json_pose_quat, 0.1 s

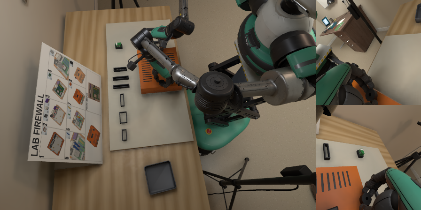R 446 -143 95, 1 1 -100, 71 -70 0, 20, tips 15 29 125, 24 64 126, 7 64 125, -10 40 66, -21 39 59. L 447 41 96, 0 0 -100, 80 -60 0, 21, tips 15 -26 124, 24 -64 125, 7 -62 126, -10 -40 66, -22 -39 59. Base. Camera 545 455 850, -8 -38 -92, -99 13 4
{"right": {"position": [0.446, -0.143, 0.095], "rotation": [0.001, -0.923, -0.385, -0.007], "gripper": 0.020, "thumb": [0.015, 0.029, 0.125], "index": [0.024, 0.064, 0.126], "middle": [0.007, 0.064, 0.125], "ring": [-0.010, 0.040, 0.066], "little": [-0.021, 0.039, 0.059]}, "left": {"position": [0.447, 0.041, 0.096], "rotation": [0.001, -0.894, -0.448, 0.000], "gripper": 0.021, "thumb": [0.015, -0.026, 0.124], "index": [0.024, -0.064, 0.125], "middle": [0.007, -0.062, 0.126], "ring": [-0.010, -0.040, 0.066], "little": [-0.022, -0.039, 0.059]}, "base": [0.000, 0.000, 0.000]}

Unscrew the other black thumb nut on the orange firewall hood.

{"right": {"position": [0.447, -0.143, 0.094], "rotation": [0.001, -0.907, -0.421, -0.007], "gripper": 0.005, "thumb": [0.016, 0.036, 0.123], "index": [0.023, 0.059, 0.124], "middle": [0.006, 0.061, 0.124], "ring": [-0.010, 0.040, 0.065], "little": [-0.021, 0.039, 0.058]}, "left": {"position": [0.447, 0.041, 0.095], "rotation": [0.000, -0.875, -0.484, -0.001], "gripper": 0.022, "thumb": [0.015, -0.024, 0.124], "index": [0.024, -0.060, 0.125], "middle": [0.006, -0.063, 0.125], "little": [-0.021, -0.040, 0.060]}}
